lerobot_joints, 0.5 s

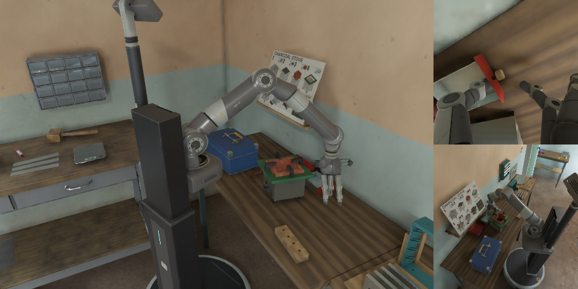R joints 22 52 -24 87 12 54 69, 548 -384 44, 0 -1 -100, -75 -66 1, 60, tips 0 -43 176, 30 125 157, 0 40 178, -30 125 157. Torso joints 792. Base. Camera -662 -985 931, 59 67 -45, 73 -68 -5
{"j1.pos": 21.8, "j2.pos": 52.4, "j3.pos": -23.8, "j4.pos": 86.7, "j5.pos": 11.5, "j6.pos": 53.9, "j7.pos": 69.0, "grip.pos": 39, "thumb_x.pos": 0.0, "thumb_y.pos": -43.1, "thumb_z.pos": 175.8, "index_x.pos": 30.3, "index_y.pos": 124.7, "index_z.pos": 156.9, "middle_x.pos": 0.0, "middle_y.pos": 39.9, "middle_z.pos": 177.9, "ring_x.pos": -30.3, "ring_y.pos": 125.0, "ring_z.pos": 156.7, "t1.pos": 792.0, "forward.pos": 0.0, "left.pos": 0.0, "turn_left.pos": 0.0}

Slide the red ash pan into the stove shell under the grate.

{"j1.pos": 28.0, "j2.pos": 53.4, "j3.pos": -23.8, "j4.pos": 84.6, "j5.pos": 11.0, "j6.pos": 55.0, "j7.pos": 63.3, "grip.pos": 39, "thumb_x.pos": 0.0, "thumb_y.pos": -42.8, "thumb_z.pos": 175.8, "index_x.pos": 30.3, "index_y.pos": 124.5, "index_z.pos": 157.2, "middle_x.pos": 0.0, "middle_y.pos": 40.0, "middle_z.pos": 178.0, "ring_x.pos": -30.3, "ring_y.pos": 124.8, "ring_z.pos": 157.0, "t1.pos": 792.0, "forward.pos": 0.0, "left.pos": 0.0, "turn_left.pos": 0.0}
